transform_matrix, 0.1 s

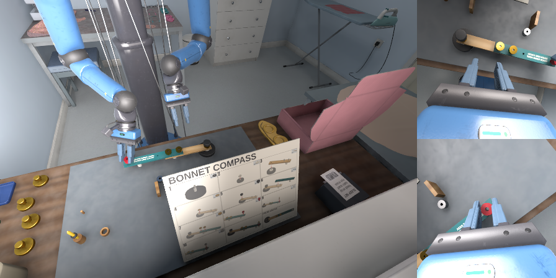R 341 -231 78, 37 -34 -87, -67 -74 0, 26. L 321 23 143, 49 -9 -87, -17 -98 0, 38. Base. Camera 855 -206 689, -54 38 -75, 53 85 4
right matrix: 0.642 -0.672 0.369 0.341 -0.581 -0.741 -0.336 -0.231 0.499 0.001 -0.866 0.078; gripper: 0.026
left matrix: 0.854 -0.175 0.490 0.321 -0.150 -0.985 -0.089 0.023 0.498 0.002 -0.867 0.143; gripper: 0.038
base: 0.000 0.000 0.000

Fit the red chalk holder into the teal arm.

right matrix: 0.643 -0.671 0.369 0.341 -0.581 -0.741 -0.336 -0.231 0.499 0.002 -0.867 0.073; gripper: 0.016
left matrix: 0.854 -0.174 0.490 0.321 -0.150 -0.985 -0.089 0.023 0.498 0.003 -0.867 0.143
